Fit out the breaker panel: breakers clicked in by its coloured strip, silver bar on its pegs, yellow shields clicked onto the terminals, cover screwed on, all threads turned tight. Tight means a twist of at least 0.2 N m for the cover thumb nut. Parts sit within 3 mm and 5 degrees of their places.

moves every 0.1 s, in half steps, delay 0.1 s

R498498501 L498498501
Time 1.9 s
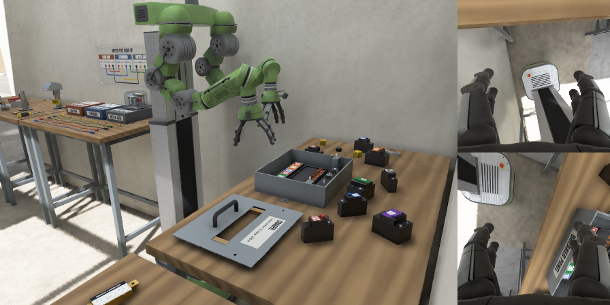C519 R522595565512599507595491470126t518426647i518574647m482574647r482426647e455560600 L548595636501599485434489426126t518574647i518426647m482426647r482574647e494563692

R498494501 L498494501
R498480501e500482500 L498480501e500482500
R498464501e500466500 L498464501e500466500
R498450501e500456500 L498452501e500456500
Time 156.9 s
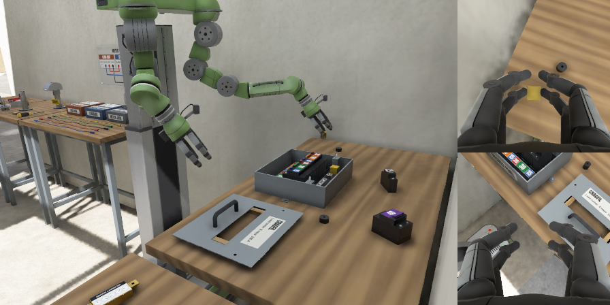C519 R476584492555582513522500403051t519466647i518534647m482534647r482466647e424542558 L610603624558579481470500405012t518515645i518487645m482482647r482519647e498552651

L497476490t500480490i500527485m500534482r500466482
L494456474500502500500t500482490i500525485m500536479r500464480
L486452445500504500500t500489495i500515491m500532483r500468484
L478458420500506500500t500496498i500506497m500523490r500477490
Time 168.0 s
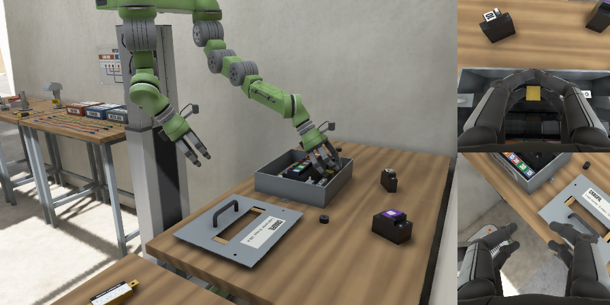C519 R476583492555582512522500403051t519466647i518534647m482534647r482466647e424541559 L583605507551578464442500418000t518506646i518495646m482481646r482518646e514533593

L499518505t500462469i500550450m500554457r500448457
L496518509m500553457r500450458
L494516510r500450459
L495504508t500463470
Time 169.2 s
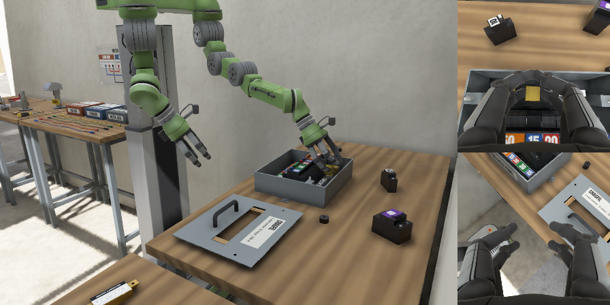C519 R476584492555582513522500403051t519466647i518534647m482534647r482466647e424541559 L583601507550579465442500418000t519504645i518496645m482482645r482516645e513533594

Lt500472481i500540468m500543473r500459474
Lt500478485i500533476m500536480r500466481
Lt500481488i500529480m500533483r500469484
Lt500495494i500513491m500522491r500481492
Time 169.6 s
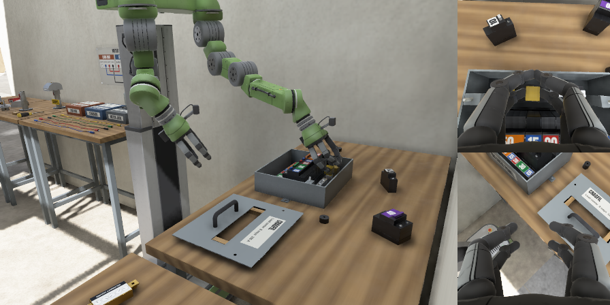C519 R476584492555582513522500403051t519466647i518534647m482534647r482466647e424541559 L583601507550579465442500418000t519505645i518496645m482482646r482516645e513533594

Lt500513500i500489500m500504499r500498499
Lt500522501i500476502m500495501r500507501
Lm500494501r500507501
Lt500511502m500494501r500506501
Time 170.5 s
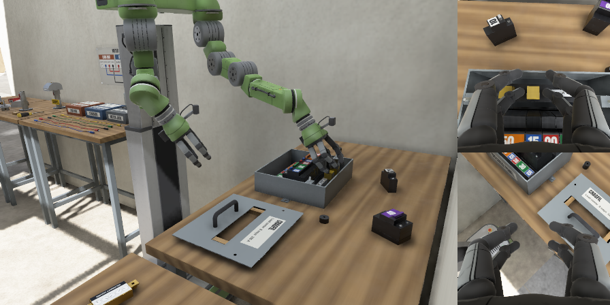C519 R476584492555582513522500403051t519466647i518534647m482534647r482466647e424541559 L583601507550579465442500418035t519526646i518474647m482476647r482524647e513533594

Lt500499500
hold
Li500501500
L499500503
L501506502t500499501
L501512502
L500516504t500499500
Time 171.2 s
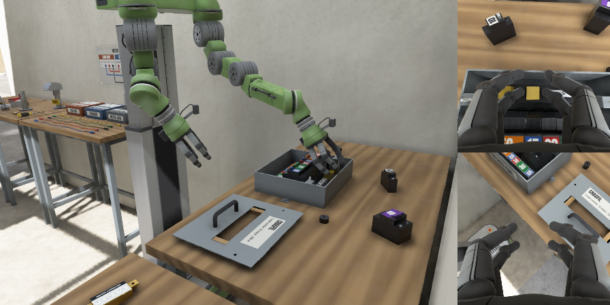C519 R476584492555582513522500403051t519466647i518534647m482534647r482466647e424541559 L583602507550579465442500418033t519524647i518476647m482476647r482523647e513533594

L499518505
hold
hold
hold
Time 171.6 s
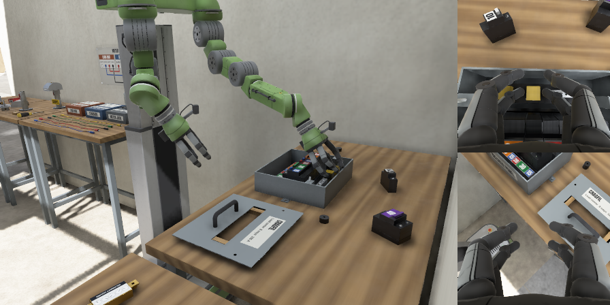C519 R476584492555582513522500403051t519466647i518534647m482534647r482466647e424541559 L583605507550579465442500418031t519524647i518476647m482476647r482523647e514533593

Lt500499500i500502500m500502500r500498500
Lt500495500i500505500m500505500r500494500
Lm500505500
Lt500495500i500505500m500505500r500494500
Lt500496500i500505500m500505500
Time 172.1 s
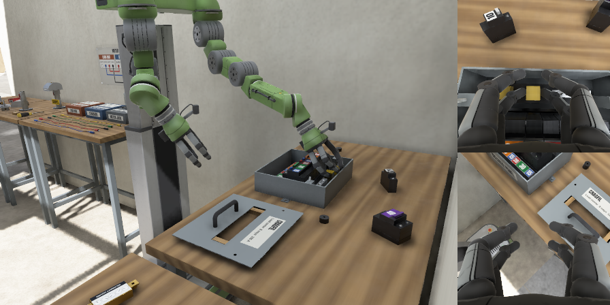C519 R476584492555582513522500403051t519466647i518534647m482534647r482466647e424541559 L583605507550579465442500418024t519519646i518479647m482480647r482519647e514533593

Li500505500m500501499r500499499
Lt500489495i500517493m500519492r500481492
Lt500477488i500534481m500537480r500463479
Lt500475485i500535477m500542475r500458474
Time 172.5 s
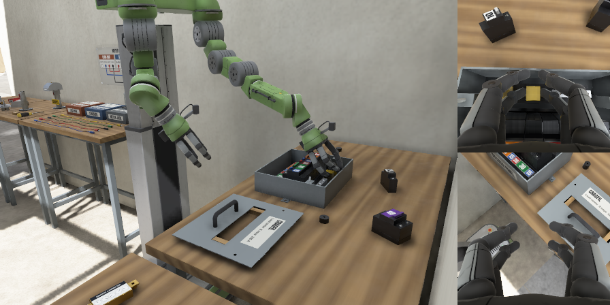C519 R476584492555582513522500403051t519466647i518534647m482534647r482466647e424541559 L583605507550579465442500418004t519511644i518491643m482482646r482517646e514533593

Lt500486492i500519488m500536480r500463479
Lt500490495i500513493m500531484r500468484
Lt500493497i500510495m500528487r500472486
L499494503t500494497i500508496m500526488r500474487
Lt500495498i500507497m500524490r500475489
L499494503t500499500i500501500m500518493r500482493
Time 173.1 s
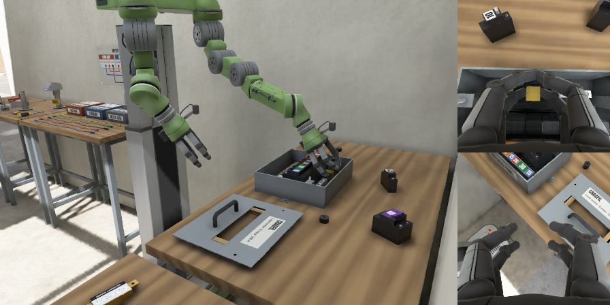C519 R476584492555582513522500403051t519466647i518534647m482534647r482466647e424541559 L583605507550579465442500418000t519507642i518496641m482482646r482517646e514533593

Lt500506503i500491504m500508498r500492498
Lt500508503i500488505m500505499r500495499
Lt500507503i500490505m500503500r500498500
Lm500505500r500497500
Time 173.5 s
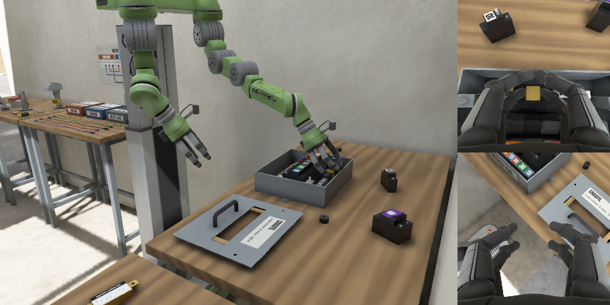C519 R476584492555582513522500403051t519466647i518534647m482534647r482466647e424541559 L583604507550579465442500418006t519512645i518490644m482481647r482518647e514533593

Lt500501501
Lm500507499r500495499
Lt500502500i500498500m500505498r500497498
Lt500505500i500495500m500501498r500501498
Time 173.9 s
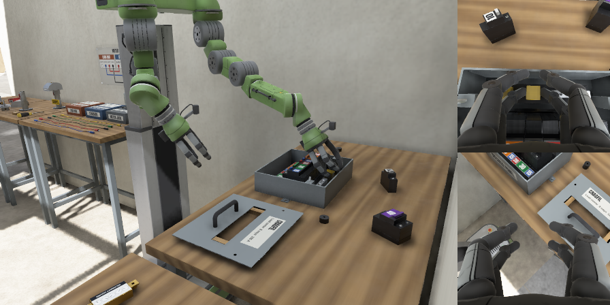C519 R476584492555582513522500403051t519466647i518534647m482534647r482466647e424541559 L583604507550579465442500418015t519516647i518484647m482481648r482519648e514533593

L499500503
L498496504i500496500m500500498r500501499
L499488505
L499480505r500501500
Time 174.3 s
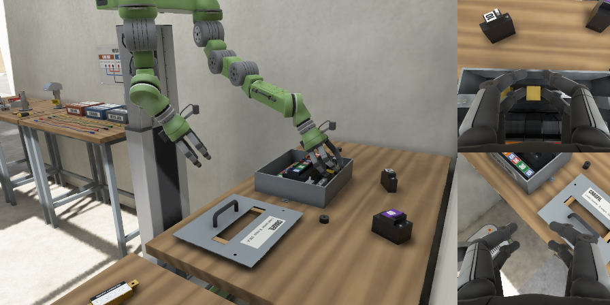C519 R476584492555582513522500403051t519466647i518534647m482534647r482466647e424541559 L583604507550579465442500418024t519520647i518480647m482480646r482520646e514533593

L496476505
L496484505m500499501
hold
hold
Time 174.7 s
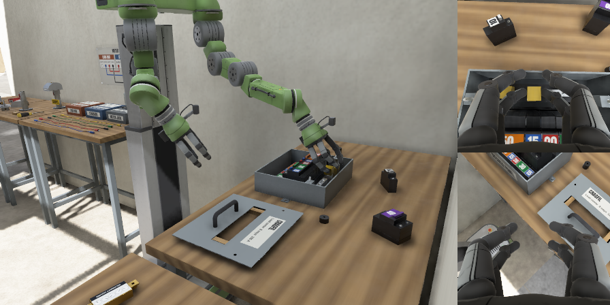C519 R476584492555582513522500403051t519466647i518534647m482534647r482466647e424541559 L583601507550579465442500418026t519521647i518479647m482480646r482521646e513533594

hold
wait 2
L500498504
hold
hold
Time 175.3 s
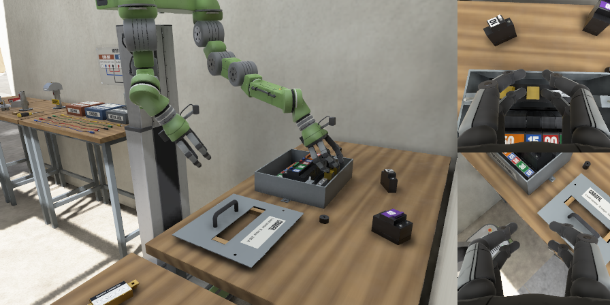C519 R476584492555582513522500403051t519466647i518534647m482534647r482466647e424541559 L583601507550579465442500418026t519521647i518479647m482479646r482521646e513533594

Lt500498500i500502500m500501500r500499500
Lt500495500i500505500m500505500r500496500
Lt500495500i500505500
Lt500495500i500505500m500505500r500496500
Lt500495500i500505500m500505500r500496500
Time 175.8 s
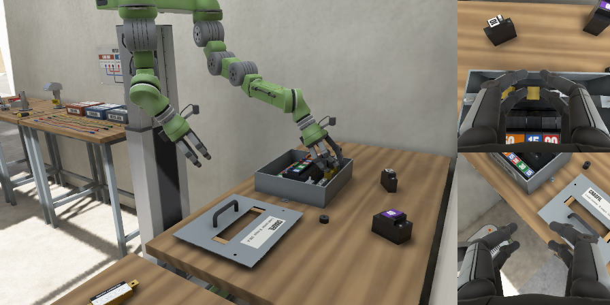C519 R476584492555582513522500403051t519466647i518534647m482534647r482466647e424541559 L583601507550579465442500418017t519516647i518483647m482483647r482518646e513533594

Lt500495500i500505500m500505500r500496500
Lt500495500i500505500m500505500r500496500
Lt500495500i500505500m500505500r500496501
Lt500495500i500505500m500505500r500496501
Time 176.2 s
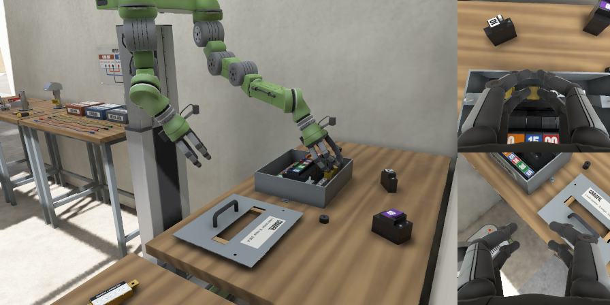C519 R476584492555582513522500403051t519466647i518534647m482534647r482466647e424541559 L583601507550579465442500418005t519510647i518489647m482489647r482514646e513533594

Lt500495500i500506500m500505500r500495500
Li500505500m500505500r500494500
Lr500494500
Lt500497499i500504498m500502499r500498499
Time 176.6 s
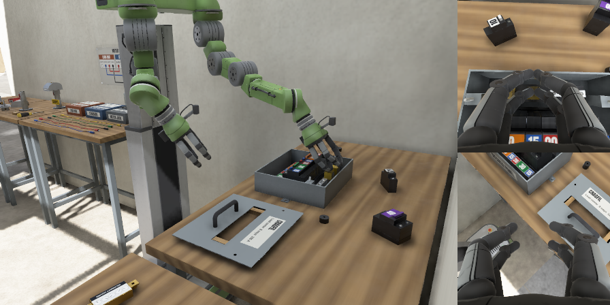C519 R476584492555582513522500403051t519466647i518534647m482534647r482466647e424541559 L583601507550579465442500418000t519506647i518493648m482494647r482508647e513533594

L498504504t500495497i500508496m500506497r500495497
L496510505t500495498i500507497
L496518505t500495498i500508497r500495498
L497528507r500495498
